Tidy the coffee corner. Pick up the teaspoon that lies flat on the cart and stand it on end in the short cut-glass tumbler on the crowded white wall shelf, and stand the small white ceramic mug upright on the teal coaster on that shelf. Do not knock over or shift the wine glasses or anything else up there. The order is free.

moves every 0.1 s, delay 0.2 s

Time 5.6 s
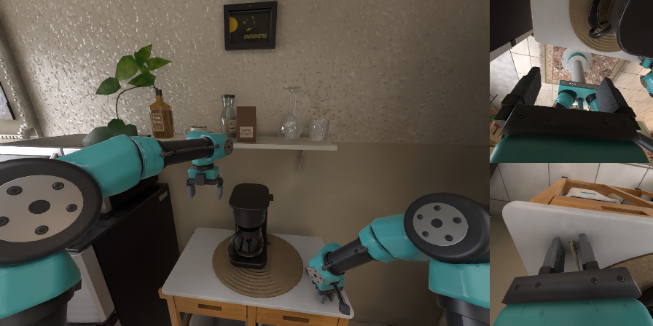C518 R577675360500600500402500481028 L465577383500600500599500489094

R501500500500500500472
hold
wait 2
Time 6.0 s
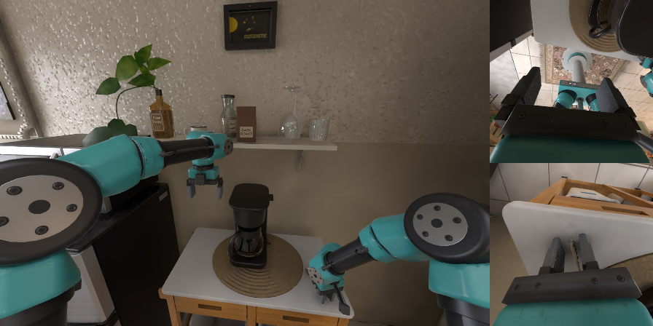C518 R577675360500600500402500481025 L465577383500600500599500489094

hold
hold
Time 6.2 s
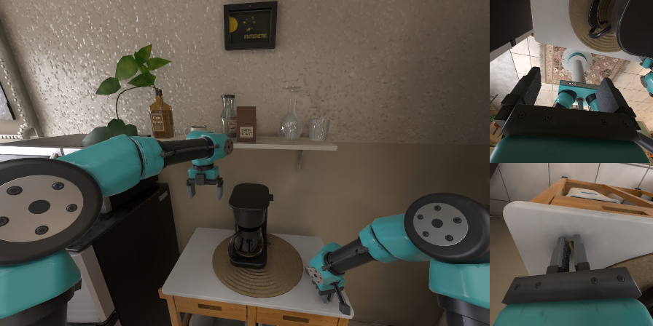C518 R577675360500600500402500481009 L465577383500600500599500489094

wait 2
R500492500
R500482500
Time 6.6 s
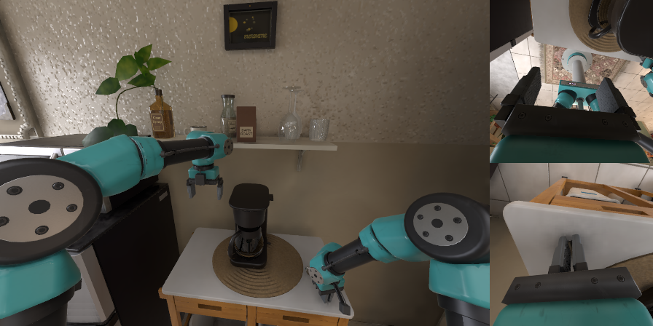C518 R577675360500600500402500481008 L465577383500600500599500489094

R500471500
R499465500
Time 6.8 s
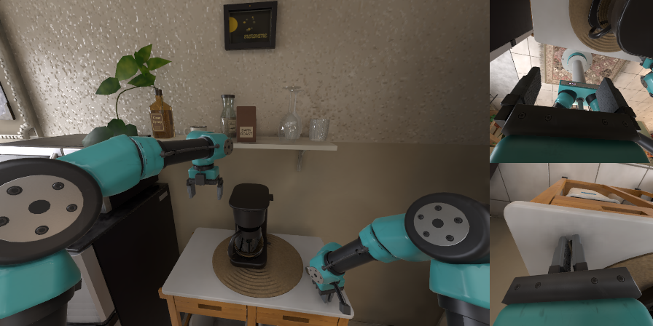C518 R577674360500600500402500481008 L465577383500600500599500489094

R500469500
R500478500
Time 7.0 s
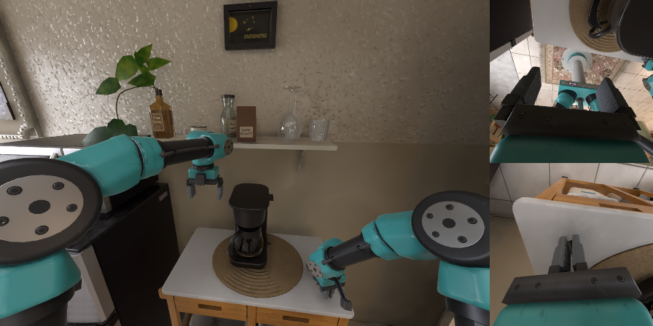C518 R577668360500600500402500481008 L465577383500600500599500489094

R500489500
hold
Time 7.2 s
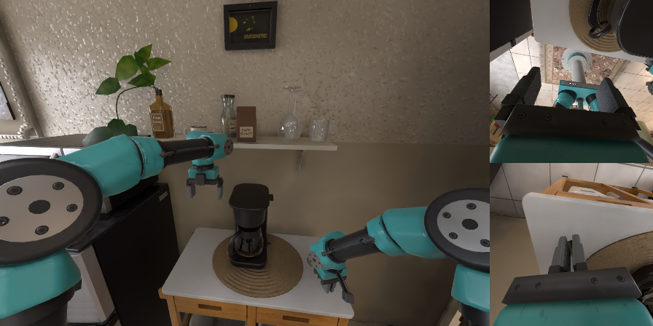C518 R577661360500600500402500481008 L465577383500600500599500489094

hold
hold
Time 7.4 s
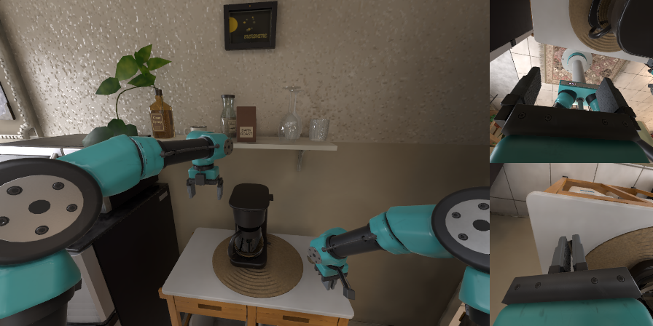C518 R577658360500600500402500481008 L465577383500600500599500489094

R500498502501502501500
R500494503502506502500
R500490505503510503500
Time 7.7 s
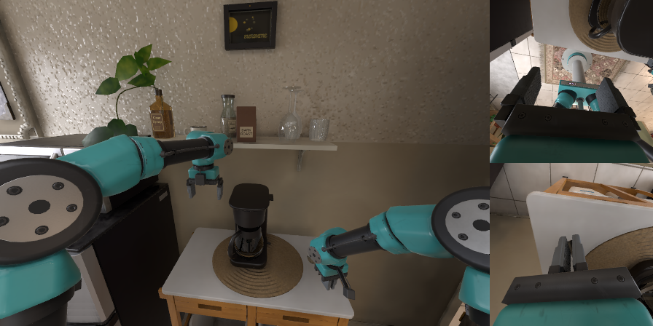C518 R577658360500600500402500481008 L465577383500600500599500489094

R500486507504514505500
R500483508505516506500
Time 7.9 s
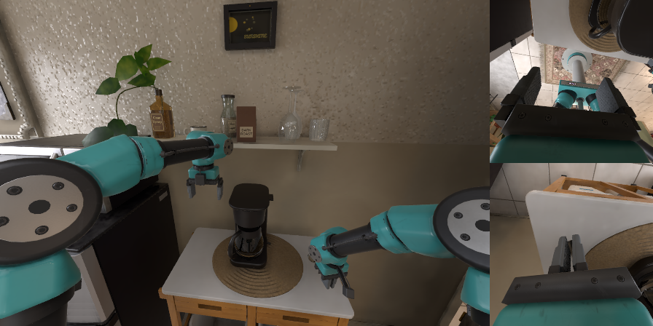C518 R577657360499600501401499485008 L465577383500600500599500489094

R500482508505516506500
R499482509505516507500
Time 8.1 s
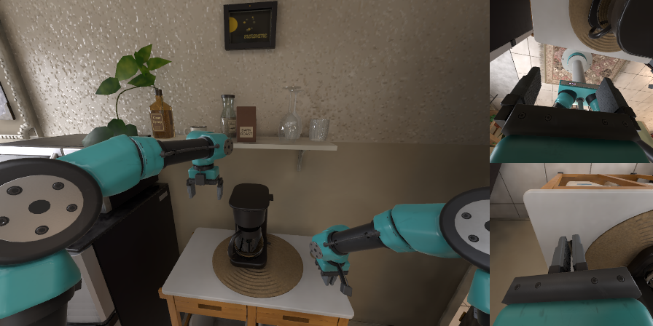C518 R577654362495600505400496496008 L465577383500600500599500489094

R500481509505517507500
R500480509505517507500
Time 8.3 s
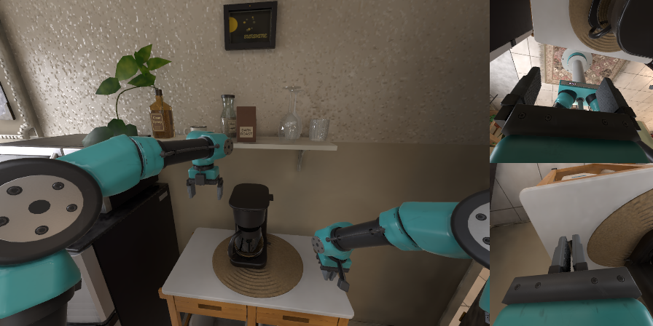C518 R577650364492599509401491508008 L465577383500600500599500489094

R500479509505516508500
R500479509504516508500
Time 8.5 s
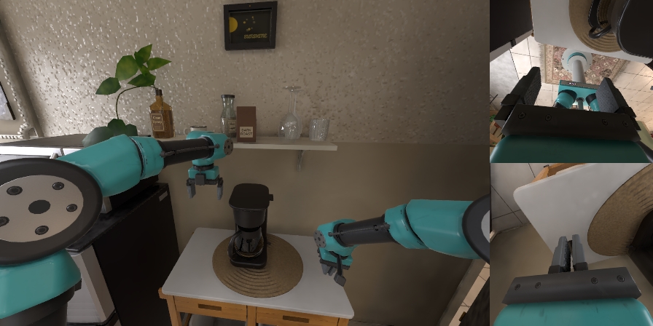C518 R577645366488598515403485520008 L465577383500600500599500489094

R501478509504516508500
R501477509505516509500
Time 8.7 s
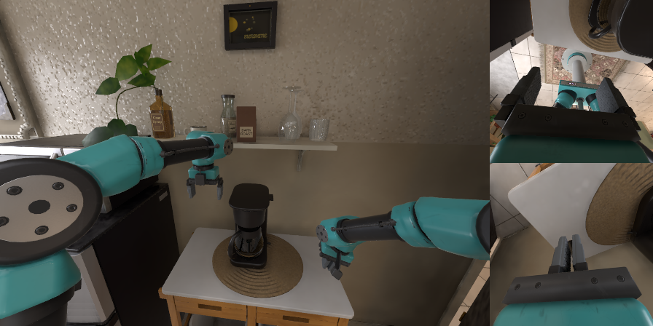C518 R577641368484597520408478531008 L465577383500600500599500489094

R501477509505516509500
R501476509504516510500
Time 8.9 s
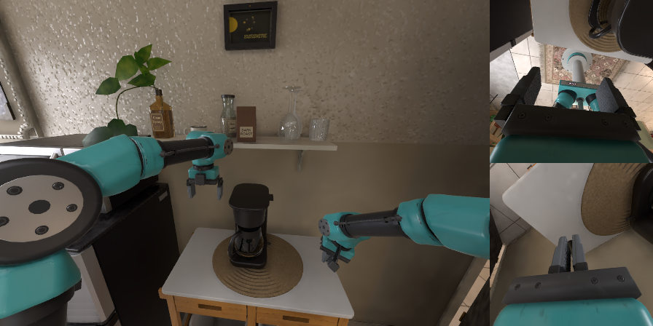C518 R577636370481595525414472542008 L465577383500600500599500489094

R501475510504515510500
R502474510504514510500
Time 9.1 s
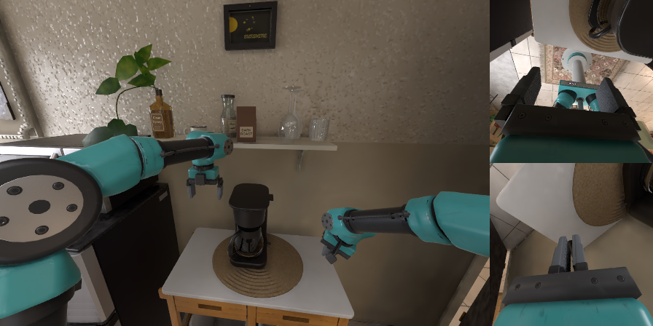C518 R577631372478592531422464551008 L465577383500600500599500489094

R502473509505515511500
R502473509505515511500
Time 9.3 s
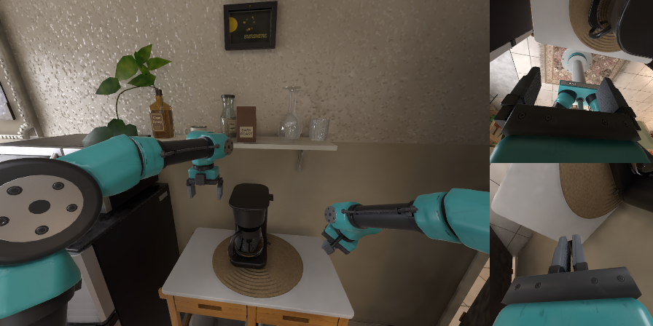C518 R577625374475590537431457559008 L465577383500600500599500489094

R502472510504514511500
R502471510504513512500
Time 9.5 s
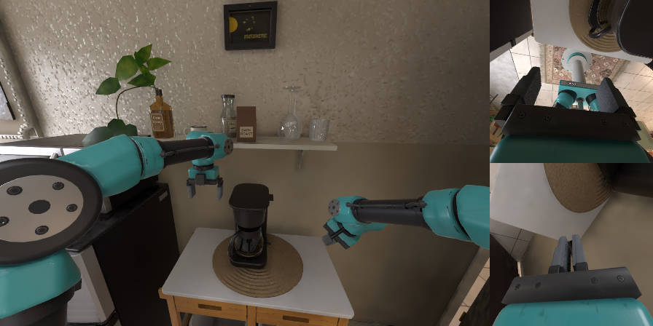C518 R578619376472586543443449564008 L465577383500600500599500489094

R503470510504513512500
R503469510504514513500
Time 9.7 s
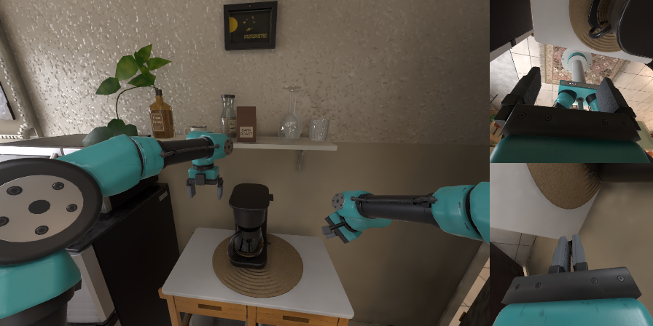C518 R578613378470582549455443568008 L465577383500600500599500489094

R503469510504513513500
R504468509505512513500
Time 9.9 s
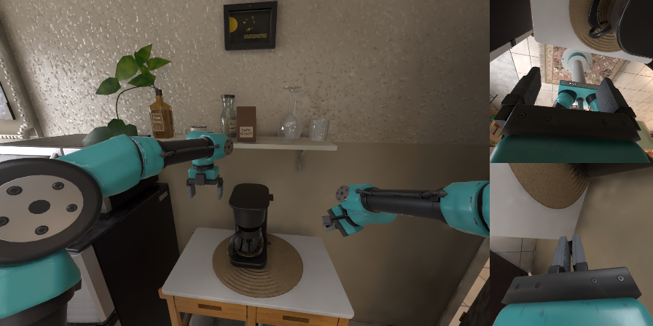C518 R579606380468578554467437571008 L465577383500600500599500489094

R504467509505512514500
R505466509504512514500
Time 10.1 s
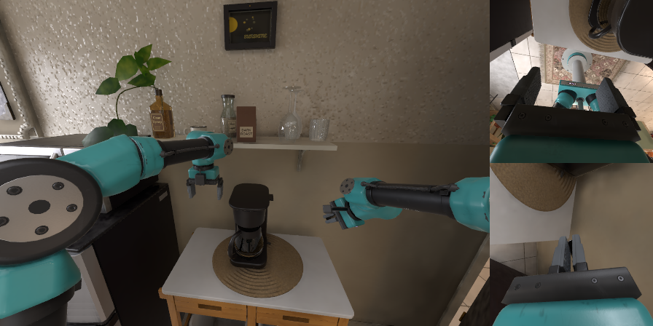C518 R579599382466573560481432571008 L465577383500600500599500489094

R505466509504511514500
R505465509504511515500
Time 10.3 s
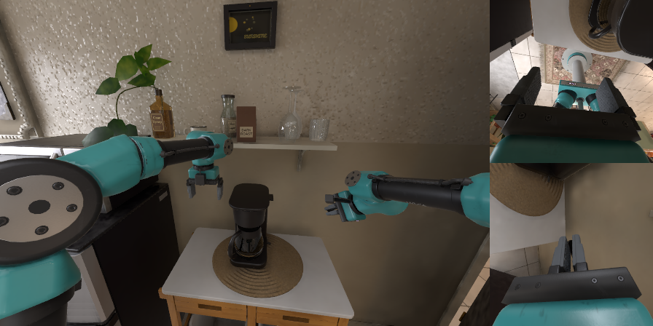C518 R580592384465566566496429570008 L465577383500600500599500489094

R505464509504510515500
R505464508505509515500
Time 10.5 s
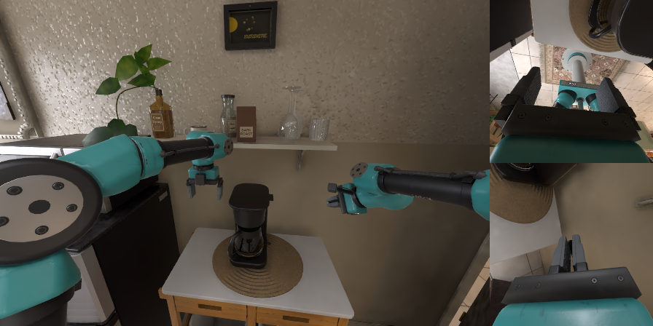C518 R581584386464561571509427568008 L465577383500600500599500489094

R506463507505510516500
R507462507505509516500
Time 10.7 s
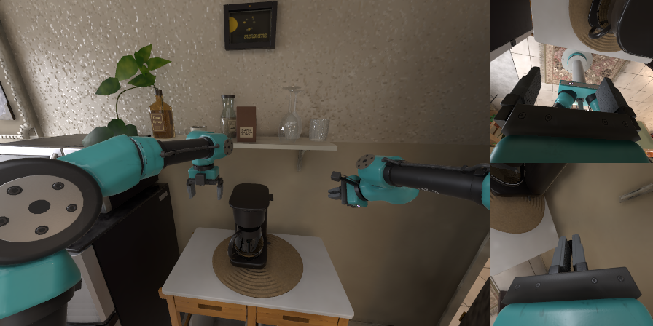C518 R582576388463554575523427564008 L465577383500600500599500489094

R507462507505508516500
R507462506504508516500
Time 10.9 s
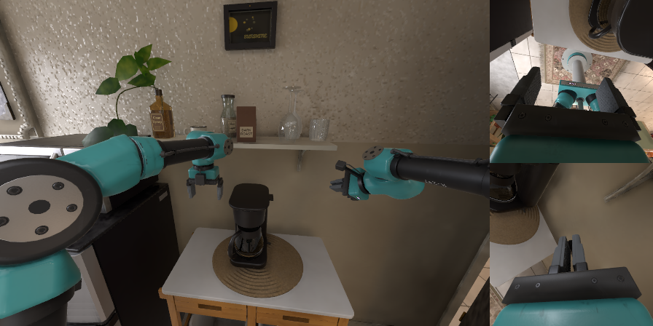C518 R584568390463547580537428559008 L465577383500600500599500489094

R507460505504507516500
R507459505505507517500
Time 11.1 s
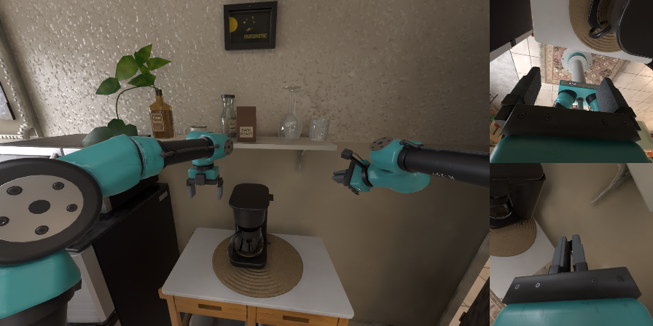C518 R585560392462539584549432554008 L465577383500600500599500489094

R508460504506506517500
R508459503506506517500
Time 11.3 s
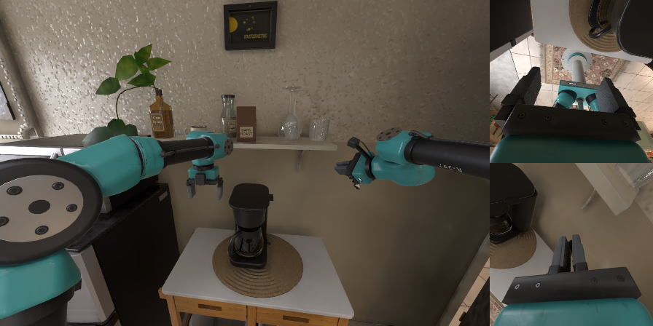C518 R587551393463532587561437549008 L465577383500600500599500489094

R509458502505505518500
R508458501505504517500
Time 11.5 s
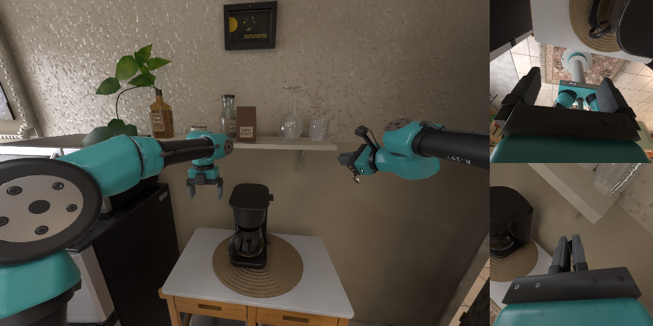C518 R589542394463524590571444543008 L465577383500600500599500489094

R509458500506504518500
R508458498506503518500
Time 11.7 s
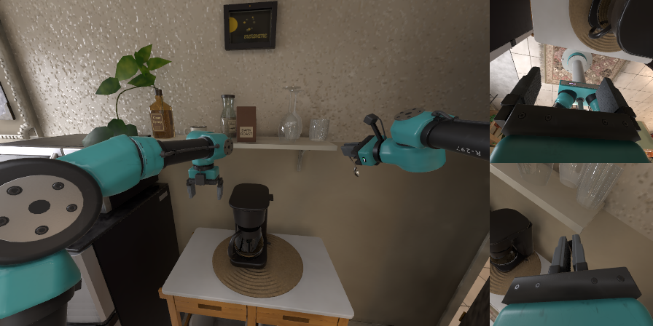C518 R591533394465515592579453538008 L465577383500600500599500489094

R509458497506502517500
R509459497506502517500
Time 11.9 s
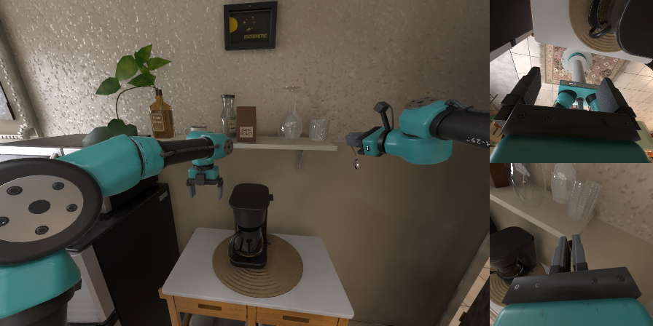C518 R593523394466507594586463534008 L465577383500600500599500489094

R508463497505502516500
R506472497504501512500
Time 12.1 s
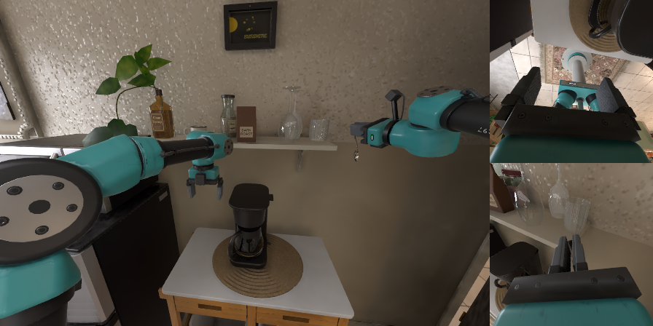C518 R594514394467498594591473531008 L465577383500600500599500489094

R504482497503500507500
R502492499
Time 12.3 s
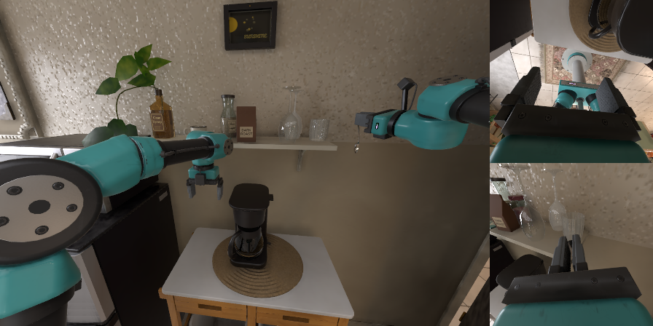C518 R596506393469491595594484529008 L465577383500600500599500489094

R501497499501500501500
hold
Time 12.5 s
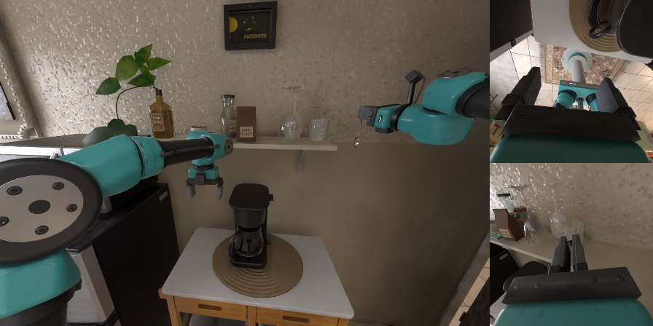C518 R597502392470487594595489529008 L465577383500600500599500489094

R500500500
hold
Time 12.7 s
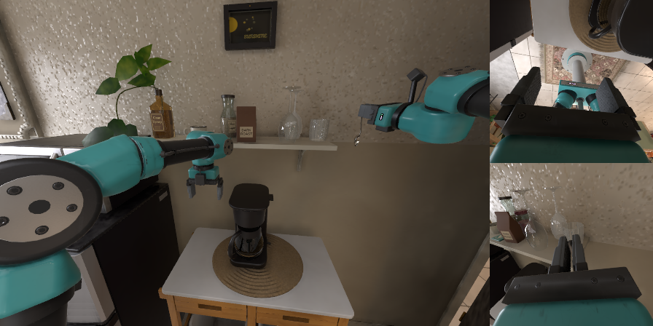C518 R597501392470486594595489529008 L465577383500600500599500489094

hold
R499495504502500501500
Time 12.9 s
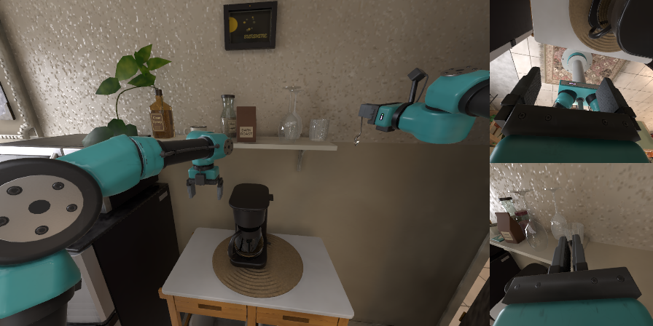C518 R597501392470486594595489529008 L465577383500600500599500489094

R497488509505500503500
R495479516509499506500
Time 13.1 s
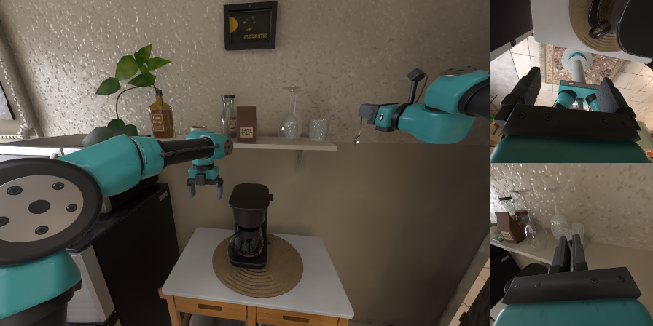C518 R597501392470486594595489529008 L465577383500600500599500489094

R494471521512499508500
R493467525514498509500
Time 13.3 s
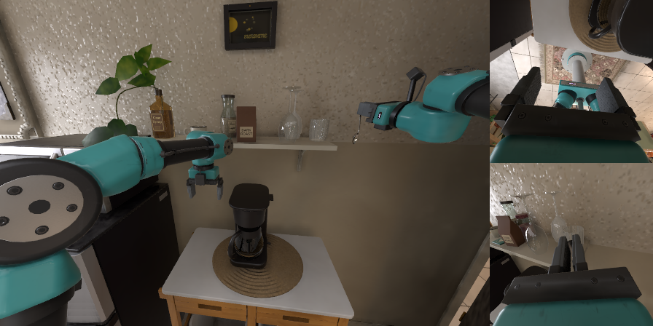C518 R597498394470482594595490528008 L465577383500600500599500489094

R493465526516498509500
R493469528515499508500
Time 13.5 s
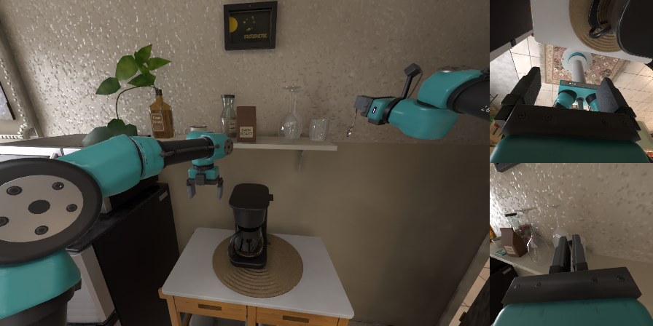C518 R596492399471472592596494528008 L465577383500600500599500489094

R492474529512499507500
R491486530508499505500
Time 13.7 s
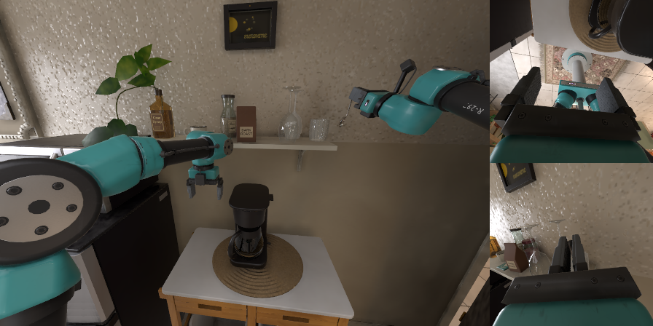C518 R594485404472460587596497529008 L465577383500600500599500489094

R491497530
R492506527499500500500
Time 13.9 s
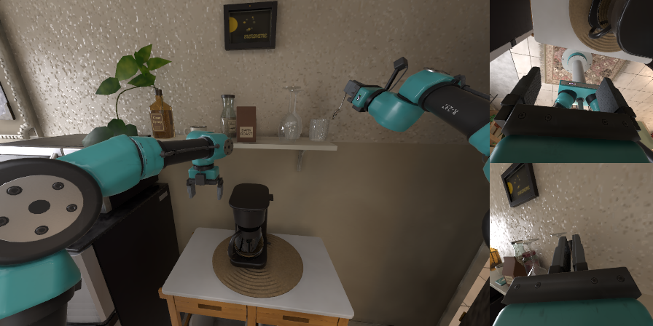C518 R592479411473451583595499530008 L465577383500600500599500489094

R493514523496500499500
R495521518493501498500
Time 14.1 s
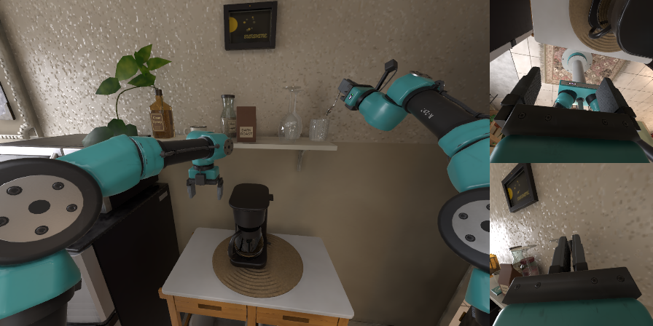C518 R590478417474448582595500530008 L465577383500600500599500489094

R495524515491501497500
R496525512490500497500
